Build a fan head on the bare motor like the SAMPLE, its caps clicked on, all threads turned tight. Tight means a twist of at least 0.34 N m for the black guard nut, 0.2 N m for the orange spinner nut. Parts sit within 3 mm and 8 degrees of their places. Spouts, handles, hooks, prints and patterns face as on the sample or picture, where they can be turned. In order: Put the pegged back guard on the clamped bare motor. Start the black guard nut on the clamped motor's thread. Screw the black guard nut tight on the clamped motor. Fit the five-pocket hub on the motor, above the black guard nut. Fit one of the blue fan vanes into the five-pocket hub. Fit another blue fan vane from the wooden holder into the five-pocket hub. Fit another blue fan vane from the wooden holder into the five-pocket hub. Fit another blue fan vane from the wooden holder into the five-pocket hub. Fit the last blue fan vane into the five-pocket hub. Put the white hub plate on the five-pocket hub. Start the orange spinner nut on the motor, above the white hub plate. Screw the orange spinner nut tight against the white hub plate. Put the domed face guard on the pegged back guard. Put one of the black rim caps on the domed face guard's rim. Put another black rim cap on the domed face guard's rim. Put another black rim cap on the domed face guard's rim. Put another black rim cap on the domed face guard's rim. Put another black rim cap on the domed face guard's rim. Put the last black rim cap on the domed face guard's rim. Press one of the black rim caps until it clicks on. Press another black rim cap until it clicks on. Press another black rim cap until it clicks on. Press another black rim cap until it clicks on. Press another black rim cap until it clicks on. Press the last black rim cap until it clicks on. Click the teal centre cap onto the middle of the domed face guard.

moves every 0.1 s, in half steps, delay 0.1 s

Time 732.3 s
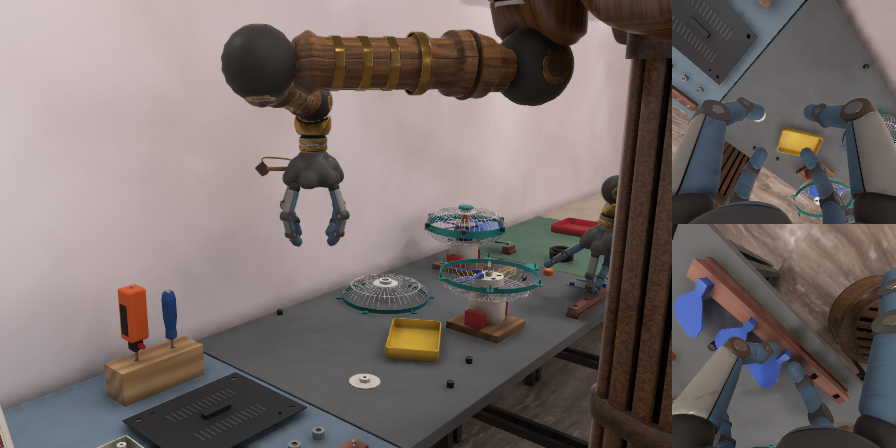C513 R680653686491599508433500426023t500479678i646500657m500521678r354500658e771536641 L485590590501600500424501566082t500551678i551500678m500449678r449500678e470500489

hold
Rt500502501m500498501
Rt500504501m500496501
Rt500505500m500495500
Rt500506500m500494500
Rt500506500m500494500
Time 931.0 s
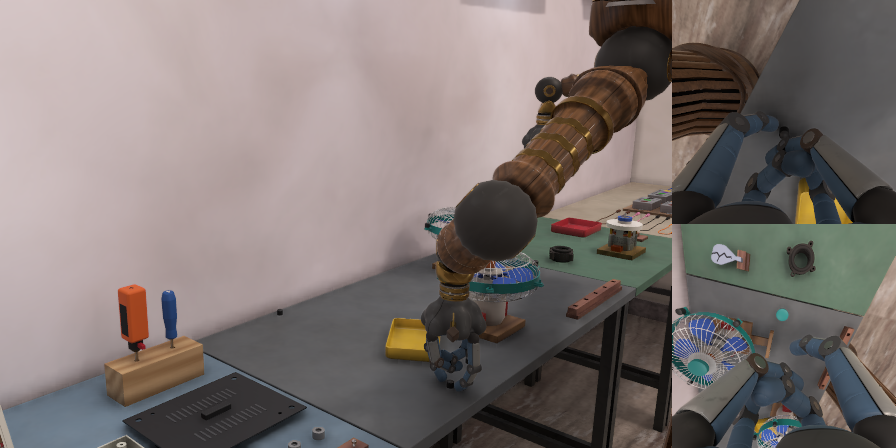C513 R658590756499600500527501404000t500521646i525500679m500476607r475500679e755499721 L557659559501600500418500443000t500481647i525500679m500523612r476500679e552552462

L501500497
hold
Lt500489485i492500500r508500500
hold
Rt500510486 Lt500489485i492500499r508500499
Li495500500
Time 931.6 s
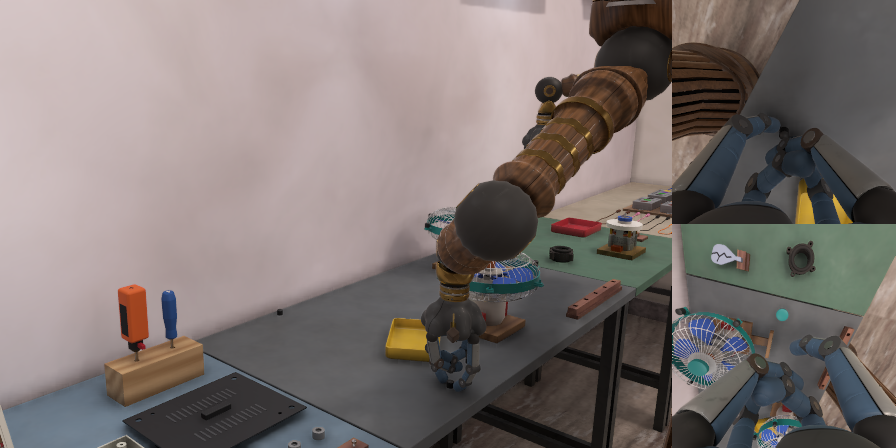C513 R658590756499600500527501404000t500521646i525500679m500477608r475500679e755499721 L557659559501600500418500443000t500481648i520500679m500523612r481500680e552552462

Rt500510486 Li497500500r502500500
Lt500488485i496500500r503500500
Rt500510487 Lt500489485i495499499r505499500
Li494499498r507499498
Rt500510486 Li494499497r508499497
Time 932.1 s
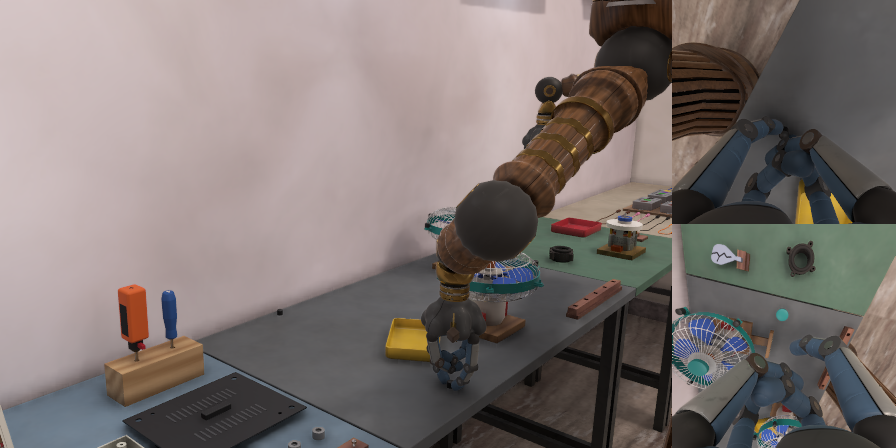C513 R658590756499600500527501404000t500521648i525500679m500476607r475500679e755499721 L557659559500600500418500443000t500480647i516500680m500522612r484500681e552552462

Li494500496r508499495
Li496500497r505500496
Rt500510486
Rt500510486
L501498497
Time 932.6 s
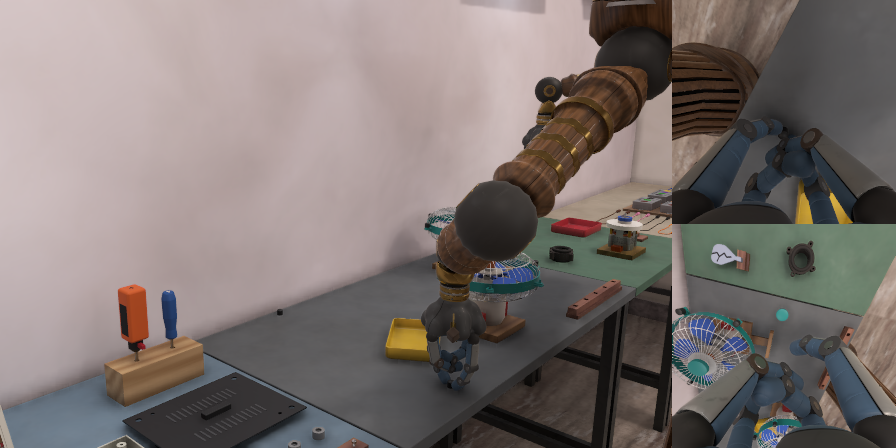C513 R658590756499600500527501404000t500521646i525500679m500477607r475500679e755499721 L557659559501600500418500443000t500480647i516499680m500523612r485499679e552552462

L501492497
Rt500510487 L501482502500498500500
L508464514500494500500e501504502
Rt500510486 L519446528500488500500
L532434546500478500500
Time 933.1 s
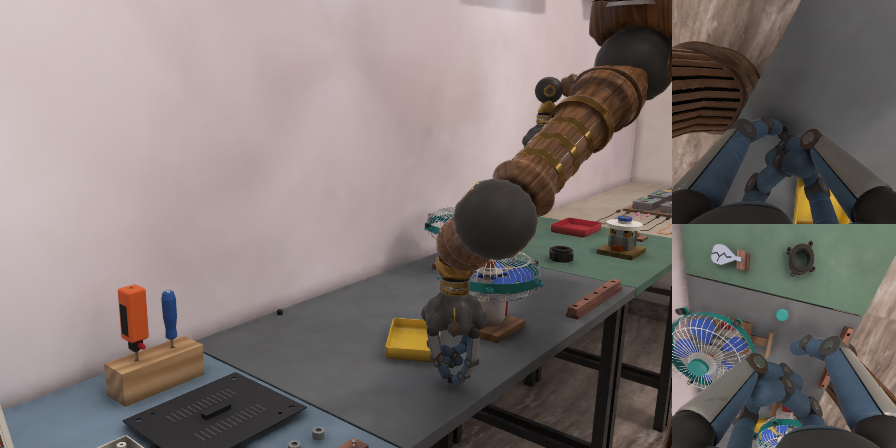C513 R658590756499600500527501404000t500521648i525500679m500476607r475500679e755499721 L558654561501600500420501440000t500480647i516499680m500523612r485500679e552552462

L542428564500470500500
Rt500510486 L547428572500466500500
Rt500510486 L547428577500464500500e496572576
L548430578500464500500e500580591
L551430579500464500500e502580606
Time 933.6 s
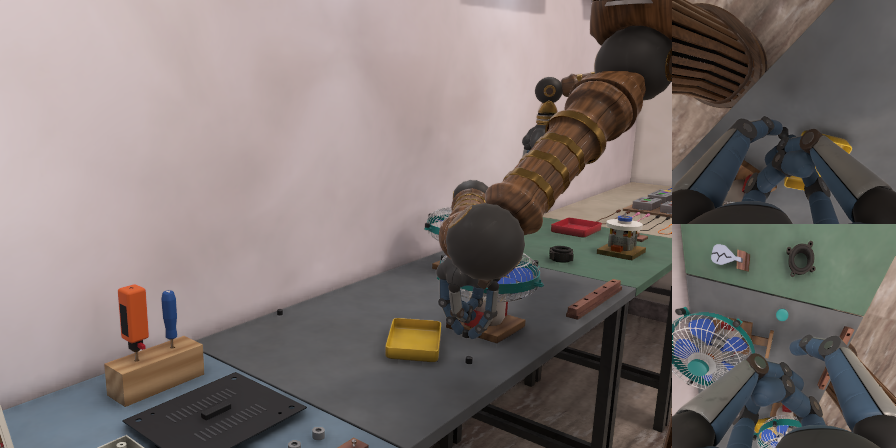C513 R658590756499600500527501404000t500521646i525500679m500476607r475500679e755499721 L568636577501600501438501421000t500480646i516499680m500523612r485500679e551564474

Rt500510487 L554432580500464500500e507578619
L553436578500464500500
Rt500510486 L546446570500466500500
R501498497 L540456560500470500500e482520608
L532474546500478500500e461490583
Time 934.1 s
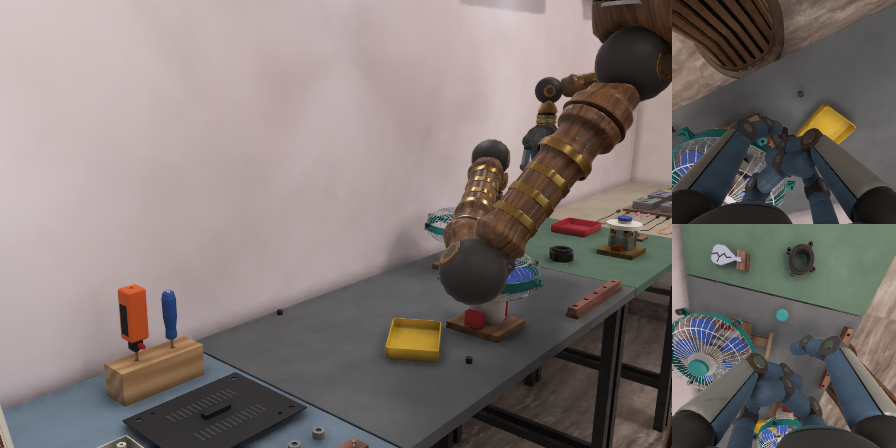C513 R658590757499600500527501404000t500521647i525500679m500476607r475500679e755499721 L582618599501600501468501405000t500480647i516499680m500523612r485500679e554584504

Rt500510486 L522492533501484502500e471488554
Rt500510486 L512502516e488494528
L506502503e496498509
Le499500503
Rt500510487
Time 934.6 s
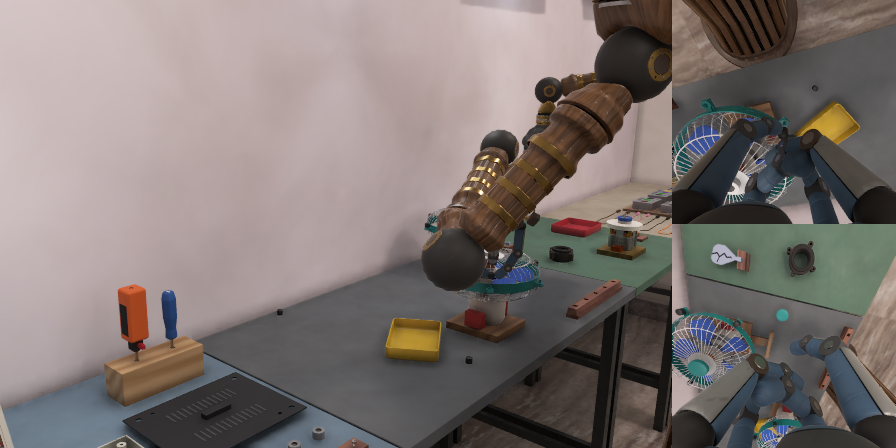C513 R658590757499600500527501404000t500521646i525500679m500476607r475500679e755499721 L587616607500600500480500402000t500480646i516499680m500523612r485500679e549582517

hold
Rt500510486
hold
L496500498
Rt500510486
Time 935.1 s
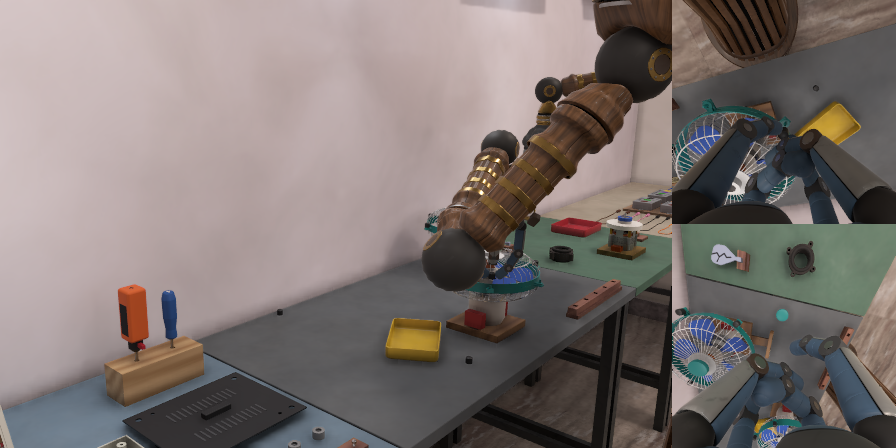C513 R658590757499600500527500404000t500521646i525500679m500477607r475500679e755499721 L587616607500600501480501402000t500480646i516499680m500523612r485500679e549582517

Rt500510486 L498498497500498500500
hold
L501500497
Rt500510487
hold
Rt500510486
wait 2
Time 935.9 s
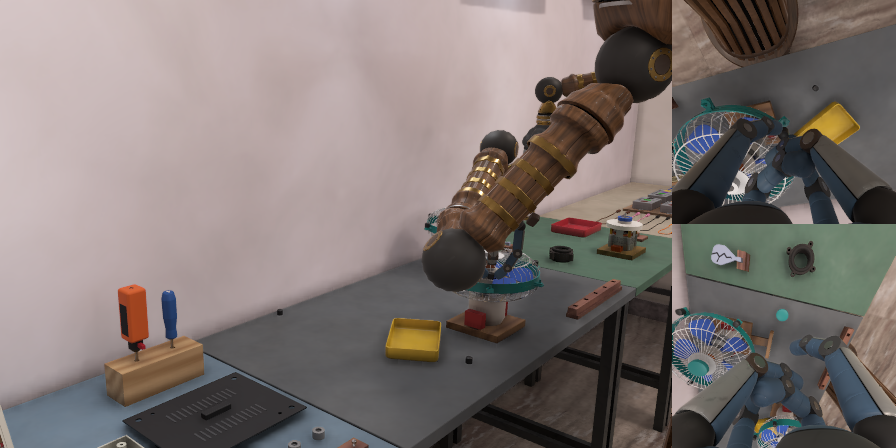C513 R658590757499600500527501404000t500521647i525500679m500476607r475500679e755499721 L586616607500600500480500402000t500480646i516499680m500523612r485500679e549582517

Rt500510486 L501500497
Rt500510486 L501508497e492490498
L500516496e484482493
L500520496e480480493
Rt500510487 L500518496e481482495
L500516496e482480497
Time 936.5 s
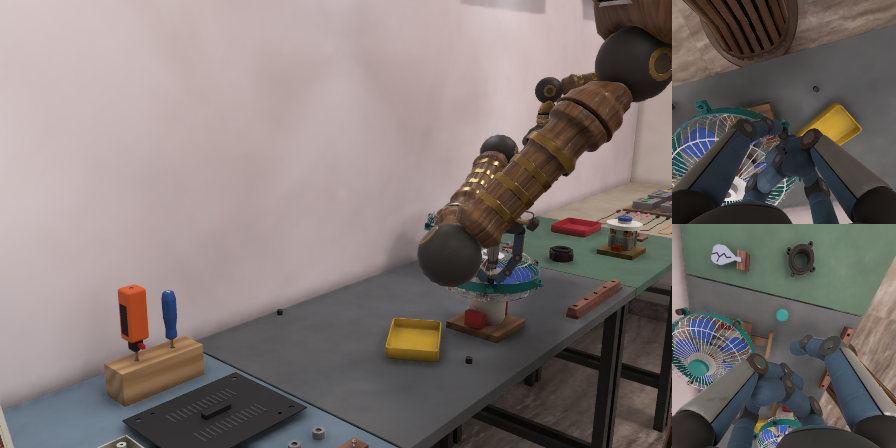C513 R658590757499600500527501404000t500521646i525500679m500476607r475500679e755499721 L586619607500600500480500402000t500480647i516499680m500523611r485500679e546579515

Rt500510486 L501514497e483482498
L501508497e488488500
hold
Rt500510486
hold
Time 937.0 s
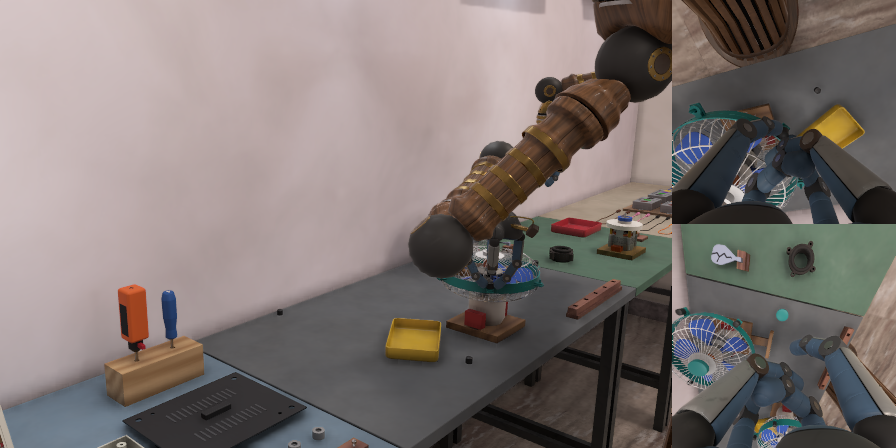C513 R658590757499600500527501404000t500521646i525500679m500476607r475500679e755499721 L586622607500600501480500402000t500480647i516499679m500523612r485500679e543576515

Li508500501r492500501
hold
Rt500510487 Lt500489485i508500500r492500500
Li506500500r494500500
Rt500510486 Lt500489485i503500500r497500500
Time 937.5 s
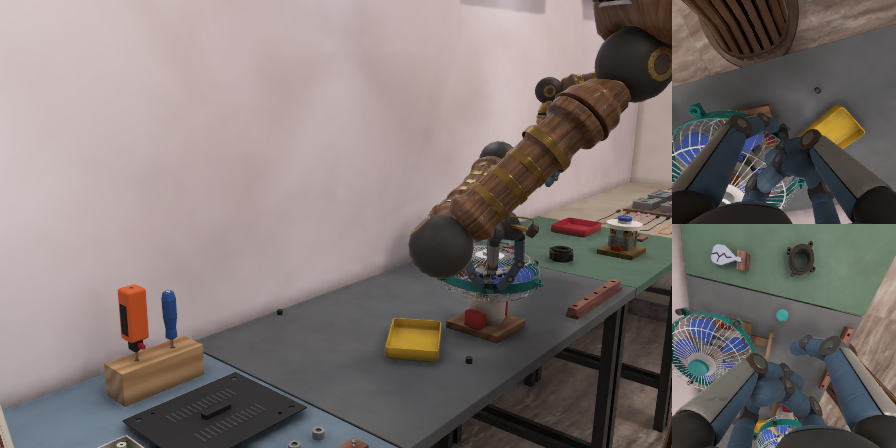C513 R658590757499600500527501404000t500521648i525500679m500476607r475500679e755499721 L587622607500600501480501402000t500480646i524499679m500523612r476500679e543576515

Li501500500r499500500
hold
Rt500510486
Rt500510486
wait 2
Rt500509487 L500486496t500489485e479480508
L495476491500496500500t500489486e461458509
Rt500510486 L481478472500482500500e457442481
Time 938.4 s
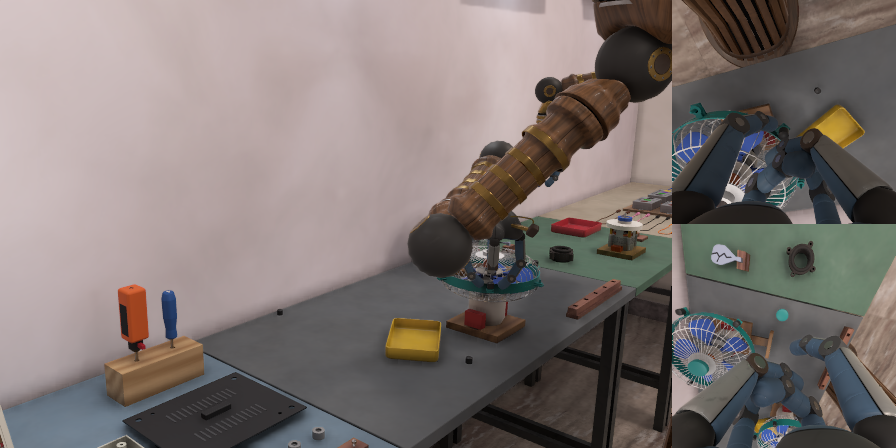C513 R658590757499600500527501404000t500521647i525500679m500476606r475500679e755499721 L586620606500600501481500402000t500480648i525499679m500523611r475500679e538571516

Rt500510486 L467494452502468499500e463434445
L456526438501460497500e485448416
Rt500510486 L454560434499456498500e517482402
L462582443500462500500t500489485
L472592456500472500500t500489485
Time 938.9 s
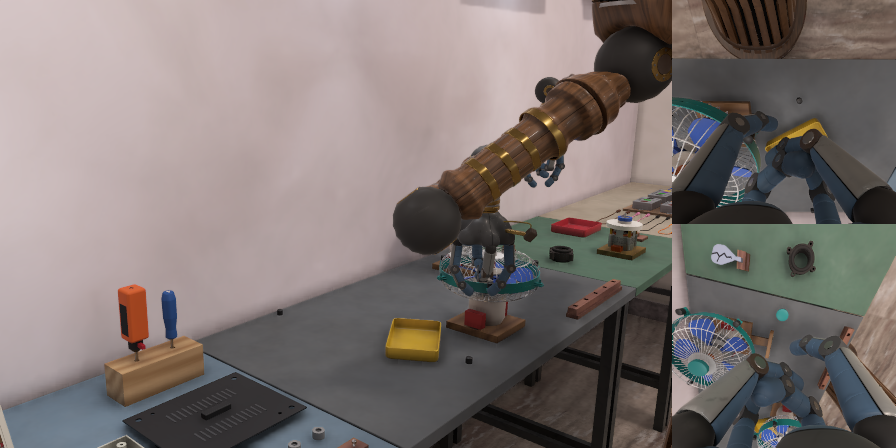C513 R658590756499600500527501404000t500521646i525500679m500476607r475500679e755499721 L577625594500600500510500400000t500480647i525499679m500523611r475500679e536562499

L481590472500482500500e545528455
Rt500510487 L488580484500490500500e542534473
L496558493500496500500t500489485
Rt500510486 L500536496501498502500t500489485
L501516497
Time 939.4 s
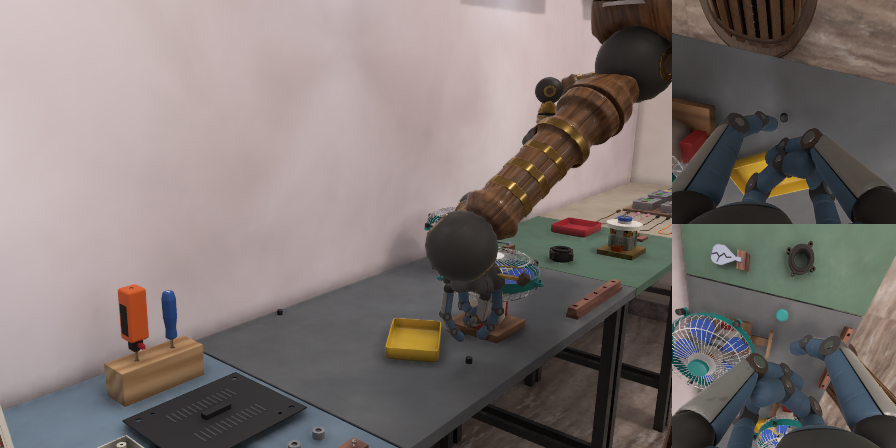C513 R658590757499600500527501404000t500521648i525500679m500476606r475500679e755499721 L573648588500600500526500403000t500480649i525499679m500523611r475500679e547569487

hold
Rt500510486
Lt500489484
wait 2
Rt500509487 L501500497t500489485
Lt500489486
hold
Rt500510486
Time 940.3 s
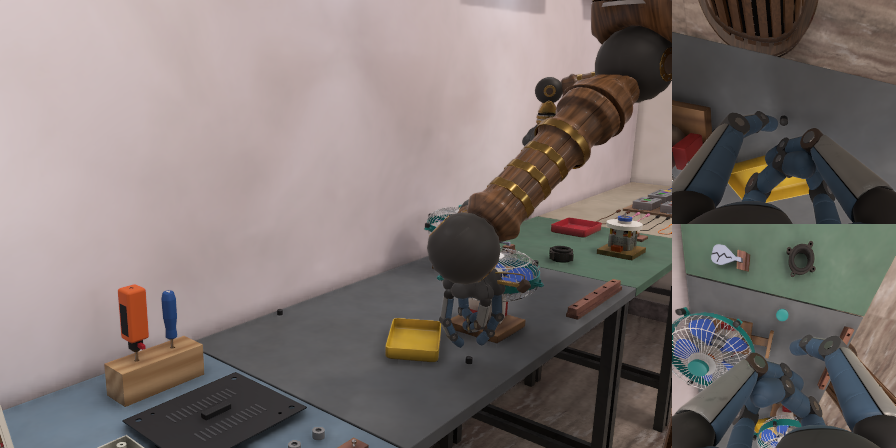C513 R658590757499600500527501404000t500521646i525500679m500476606r475500679e755499721 L573649588500600501526501403000t500481649i525499679m500524611r475500679e547569487

hold
Rt500510486
L501500497t500489484
L501510497
Rt500509487 L500522496
L500534496t500489485
L498540497t500489486
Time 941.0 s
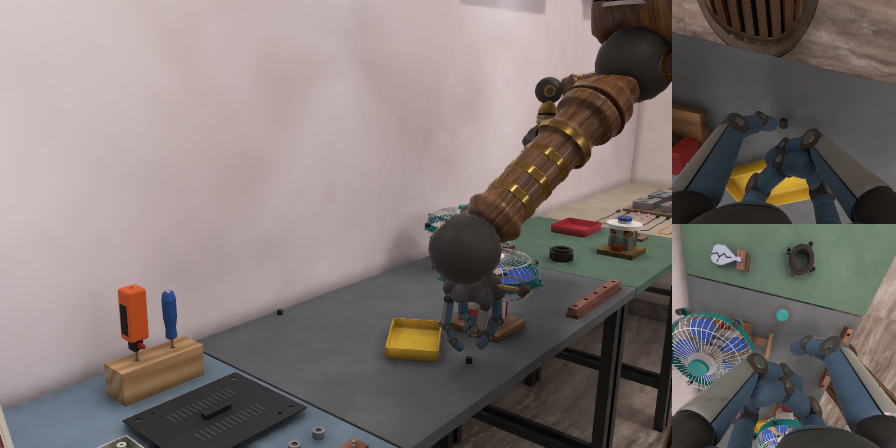C513 R658590757499600500527501404000t500521646i525500679m500476606r475500679e755499721 L573654588500600500526501403000t500480647i525499679m500523611r475500679e548570487

Rt500510487 L499534498
L501522497
hold
Rt500510486
Lt500489484
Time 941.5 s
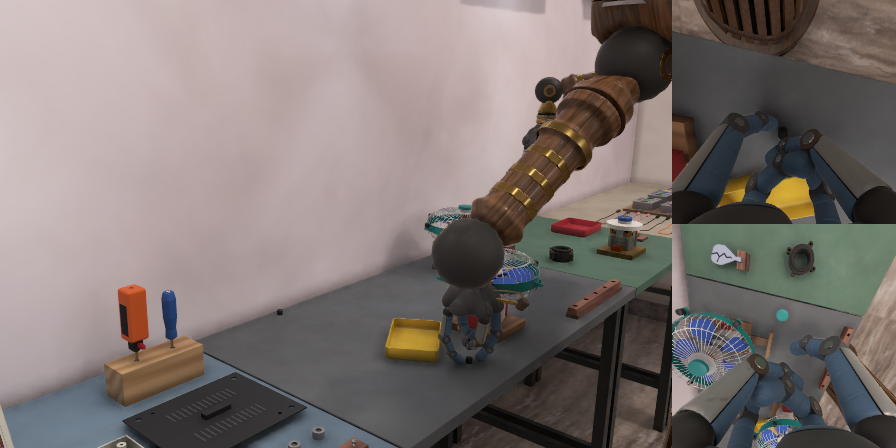C513 R658590757499600500527501404000t500521646i525500679m500476606r475500679e755499721 L572659588500600501526501403000t500480647i525499679m500523611r475500679e549571487

hold
Li492501500r508500500
Rt500509487
Lt500489486i492500500r508500500
Li495500499r505500499
Rm500499506
Li497500499
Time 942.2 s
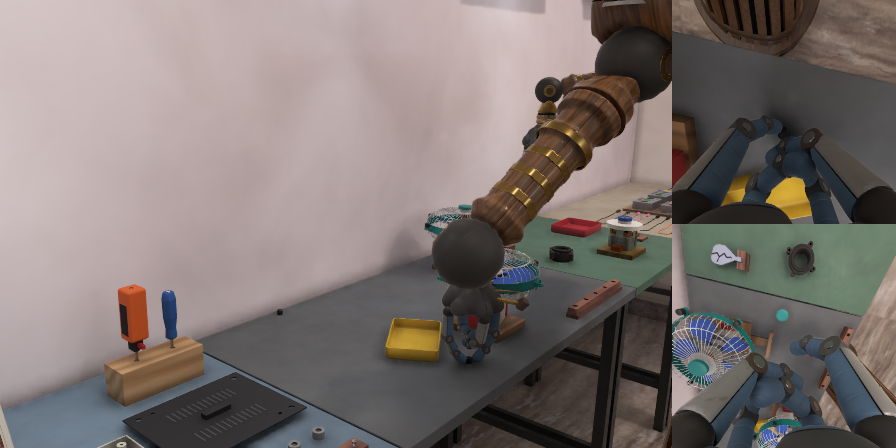C513 R658590757499600500527501404000t500521646i525500679m500476606r475500679e755499721 L572659588500600501526501403000t500480648i517500680m500523611r484500679e549571487

Rt500510486 Li496500498r504501499
Li495500497r505501498
Li494500497r506501497
Rt500509487 Li493500497r507501497
Rt500509487 Lr508500496
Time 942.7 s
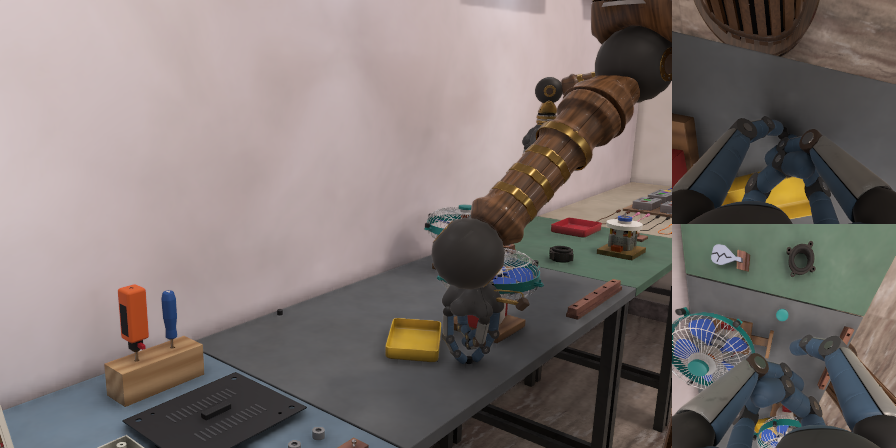C513 R658590757499600500527501404000t500521645i525500679m500476606r475500679e755499721 L572659588500600501526501403000t500480648i515500679m500523611r484500680e549571487

Li492500497r509500496
Rt500510487
hold
L501492497
Rt500510486 L501480497
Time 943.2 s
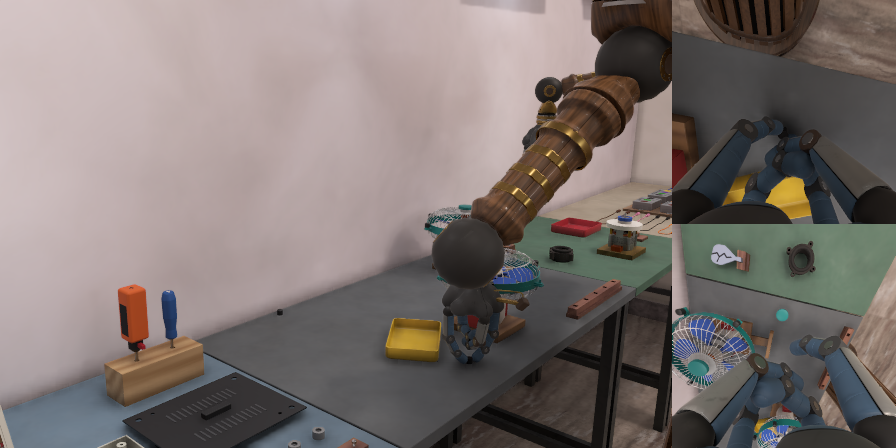C513 R658590757499600500527501404000t500521646i525500679m500476606r475500679e755499721 L572659588500600501526501403000t500480647i515500680m500523611r485501679e549571487

L499458498
L500434500
Rt500509487 L505406501500498500500
L515390505499494498500
L528386516499490498500
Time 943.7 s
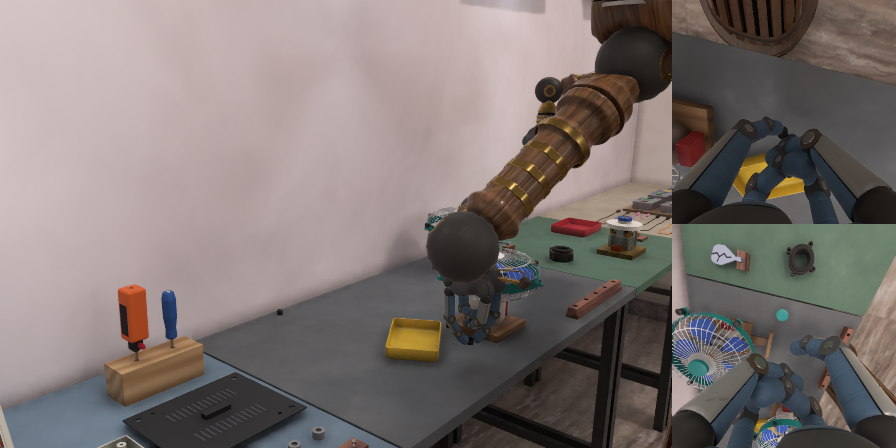C513 R658590757499600500527501404000t500521646i525500679m500476606r475500679e755499721 L573641588500600501527501404000t500480648i515500680m500523611r485501680e545567487

L541392527500486500500e464496565
Rm500499506 L559406537500478500500e466506592
L573422545498474501500
Rt500510487 L579442548498472501500
Rt500509486 L578458547500472500500
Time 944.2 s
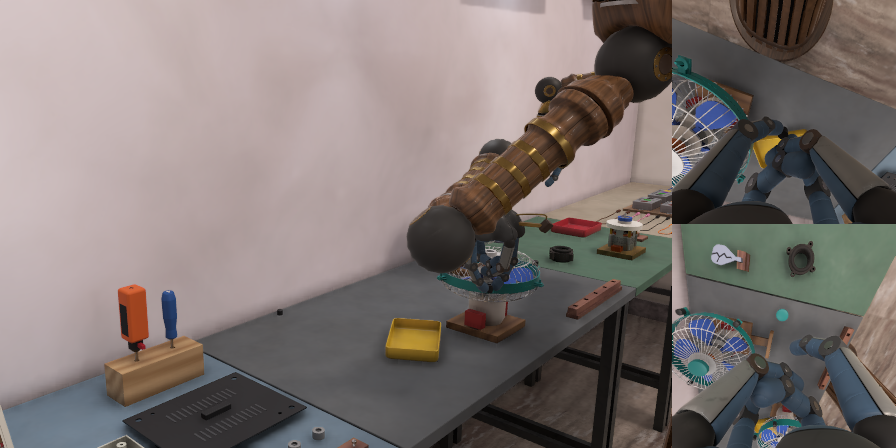C513 R658590757500600500527501404000t500521645i525500679m500476606r475500679e755499721 L588616598499600501544501410000t500480648i515500680m500523611r485501680e542574511

Rt500509487 L577470545500472500500e512534616
L578478547500472500500e489500623
L578484549502474499500e485486625
Rt500509488 L578498549502472499500e488478621
L578514547501472497500e488468614
